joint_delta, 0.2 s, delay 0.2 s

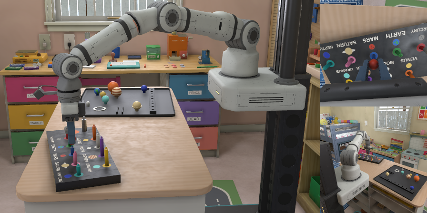R joints -33 72 43 0 65 25, 687 399 82, 0 0 -100, 12 -99 0, 22. Torso joints 568. Base. Camera 527 1598 553, -9 -95 -30, -100 9 1

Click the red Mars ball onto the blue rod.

R501505495500500499478 B500500500
